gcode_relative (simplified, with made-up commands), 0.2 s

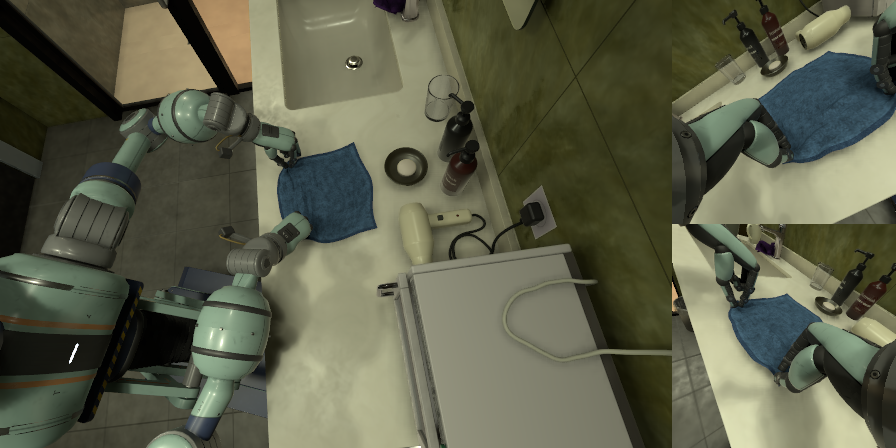R 390 338 15, -20 14 -97, 56 83 0, 0, tips 17 38 123, 17 55 124, 6 45 63, -10 43 55. L 334 514 18, 3 -10 -99, -95 -30 0, 0, tips 15 -37 125, 17 -51 125, 6 -44 72, -10 -40 64. Camera 626 138 774, -17 29 -94, 97 21 -11

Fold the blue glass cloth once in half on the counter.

T1 G91 G1 X3.1 Y1.8 Z11.8
T2 G91 G1 X2.9 Y1.4 Z12.4 A0.0 B0.0 C0.0 S0.6
T2 M100 (middle) 0.0 -0.1 -2.8
T2 M100 (ring) 0.0 -0.1 -2.8
